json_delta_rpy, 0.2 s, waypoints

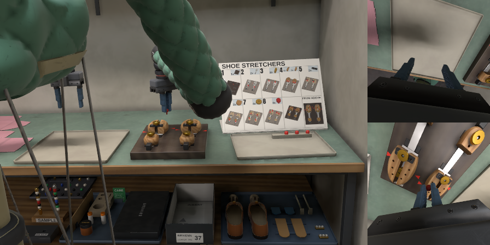R 809 17 125, 0 0 -100, -88 48 0, 12. L 626 326 173, 0 0 -100, 30 -95 0, 70. Base. Camera -509 -623 507, 88 38 -29, 38 -92 -5

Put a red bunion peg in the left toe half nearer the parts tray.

{"right": {"position": {"x": -11.9, "y": 47.6, "z": -10.4}, "rotation": {"roll": 0.1, "pitch": -0.1, "yaw": 0.0}, "grip": 0.00}, "left": {"position": {"x": -0.1, "y": -0.2, "z": -0.1}, "rotation": {"roll": 0.1, "pitch": 0.0, "yaw": 0.0}}, "base": {"forward": -0.1, "left": 0.0, "turn_left": 0.0}}
